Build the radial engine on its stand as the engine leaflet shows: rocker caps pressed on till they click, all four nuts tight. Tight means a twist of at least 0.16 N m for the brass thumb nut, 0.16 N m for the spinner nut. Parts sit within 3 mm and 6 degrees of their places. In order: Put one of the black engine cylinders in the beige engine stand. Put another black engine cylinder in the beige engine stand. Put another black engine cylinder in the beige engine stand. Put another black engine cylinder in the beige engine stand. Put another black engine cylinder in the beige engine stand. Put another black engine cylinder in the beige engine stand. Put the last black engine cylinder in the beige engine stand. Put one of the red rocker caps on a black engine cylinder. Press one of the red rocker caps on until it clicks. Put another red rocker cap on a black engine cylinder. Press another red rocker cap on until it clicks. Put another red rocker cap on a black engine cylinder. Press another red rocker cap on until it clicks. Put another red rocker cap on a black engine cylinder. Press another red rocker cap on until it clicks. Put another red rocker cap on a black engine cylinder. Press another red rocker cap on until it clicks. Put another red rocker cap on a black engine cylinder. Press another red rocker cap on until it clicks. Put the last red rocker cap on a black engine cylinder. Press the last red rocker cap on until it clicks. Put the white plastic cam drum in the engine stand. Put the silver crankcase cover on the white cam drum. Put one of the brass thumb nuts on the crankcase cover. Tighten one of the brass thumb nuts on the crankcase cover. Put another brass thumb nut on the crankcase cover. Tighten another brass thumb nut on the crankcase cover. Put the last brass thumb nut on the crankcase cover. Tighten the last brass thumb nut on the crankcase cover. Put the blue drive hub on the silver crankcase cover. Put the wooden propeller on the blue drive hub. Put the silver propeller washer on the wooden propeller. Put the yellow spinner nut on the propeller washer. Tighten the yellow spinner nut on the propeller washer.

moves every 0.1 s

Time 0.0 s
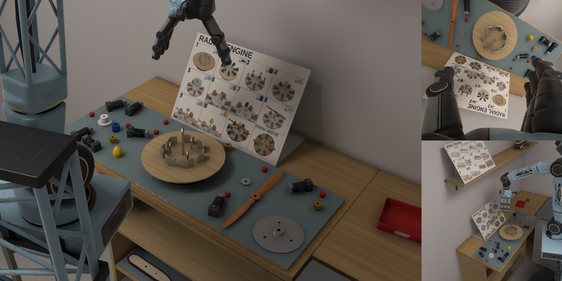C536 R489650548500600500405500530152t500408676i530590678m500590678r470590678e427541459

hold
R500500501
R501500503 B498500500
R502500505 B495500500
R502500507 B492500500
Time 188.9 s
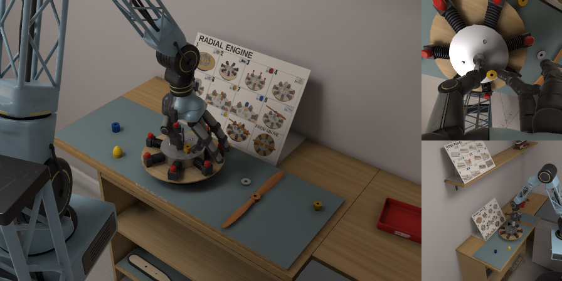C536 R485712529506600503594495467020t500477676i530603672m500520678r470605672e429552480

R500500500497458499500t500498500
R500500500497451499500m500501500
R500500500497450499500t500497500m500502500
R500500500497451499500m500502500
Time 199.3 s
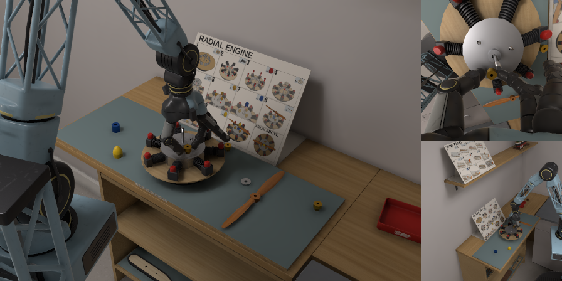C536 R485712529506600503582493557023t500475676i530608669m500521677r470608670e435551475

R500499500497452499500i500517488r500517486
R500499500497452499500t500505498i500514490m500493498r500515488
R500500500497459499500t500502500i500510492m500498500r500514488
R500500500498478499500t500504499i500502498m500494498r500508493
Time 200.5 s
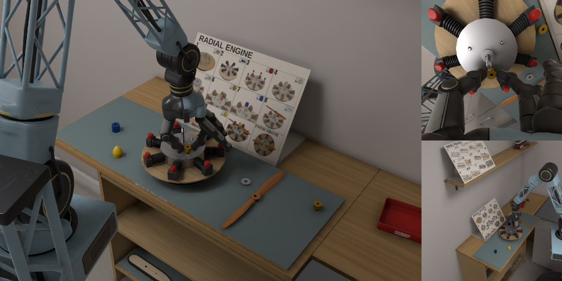C536 R486712529506600503599494509016t500479675i530606670m500518677r470609670e433551477

R500500500503549501500t500506498i500492505m500491496
R500500500503543501500t500504499i500492504m500493498r500499501
R500500500502524500500t500503499i500493504m500494498r500495503
R500500500501508500500i500496502m500494498r500495503
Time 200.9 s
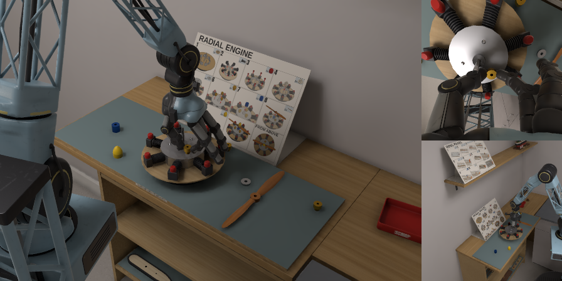C536 R486712529506600503592495460017t500478675i530598675m500519677r470605672e429552480

Ri500499500r500499500
Ri500501499m500495498r500500499
Rt500502500m500497499r500500499
R500500500500499500500t500501500i500500501m500499500r500499501
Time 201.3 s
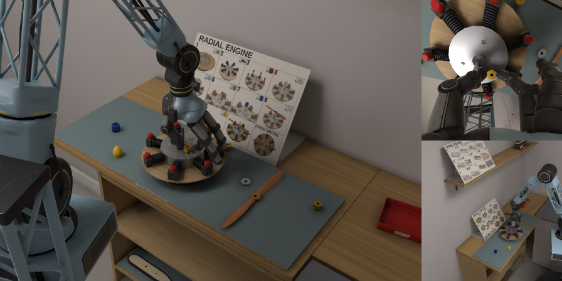C536 R485712529506600503592496460018t500478675i530598675m500519677r470603672e429552480

R500500500499492500500t500499500i500499501m500501500r500500501
R500500500498475499500i500499501
R500500500497458499500t500499500
R500500499497451499500t500498500m500501500
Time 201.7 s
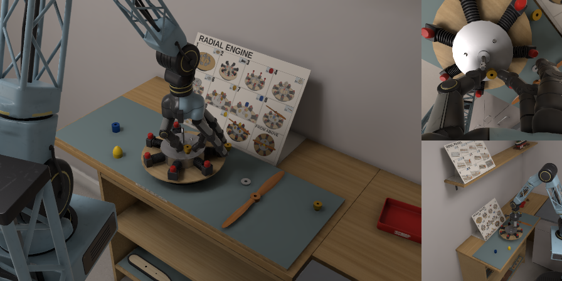C536 R485712529506600503600494502021t500477676i530597676m500521678r470604673e431551479

R500500500497451499500t500498500m500501500
R500500500497452499500t500498500
R500500500497452499500t500499500i500508496m500502500r500506496
R500500500497451499500t500503500i500528481m500498500r500521484
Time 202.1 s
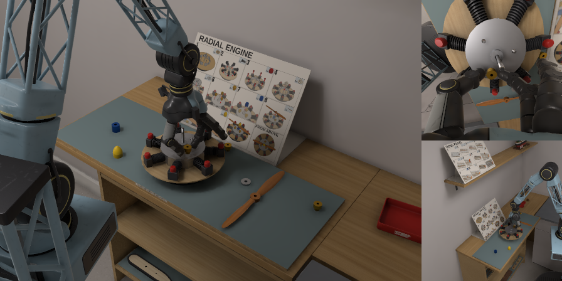C536 R485712529506600503573494568024t500475676i530602674m500522678r470607671e436551475

R500500500497451499500t500504499i500525483m500494498r500519486
R500499500497456499500t500501500i500518486m500499500r500514489
R500499500498475499500t500501500i500506495m500498500
R500500500500497500500t500506498i500498501m500491497r500499501
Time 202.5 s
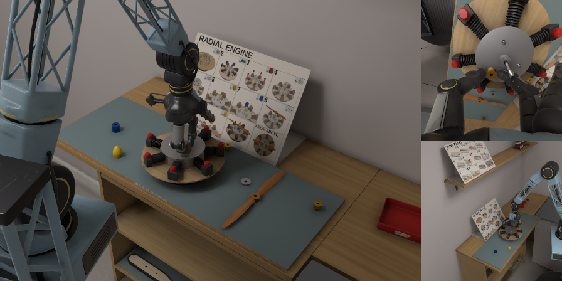C536 R485712529507600503532495595020t500477675i530624657m500520678r470624658e440550472

R500500500502522501500t500511496i500493506m500483493r500494505
R500500499503541501500i500493506m500484494r500491508
R500500500503549501500t500509497i500492506m500486495r500491507
R500499500503549501500t500508498i500492506m500487496r500492506
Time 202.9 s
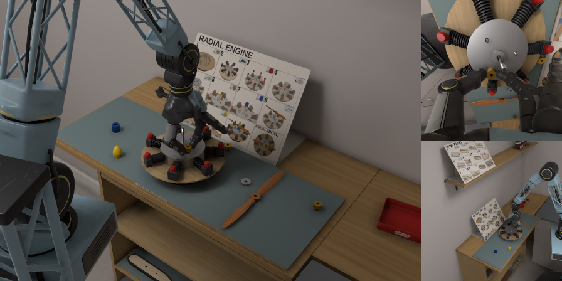C536 R485712529506600503579493561016t500479675i530615665m500518677r470613667e437551474

R500499500503549501500t500507498i500492506m500488496r500494505
R500500500503549501500t500507498i500492505m500489496
R500500500503549501500t500505498i500492505m500492497r500499500
R500500500503548501500t500504499m500494498r500498501
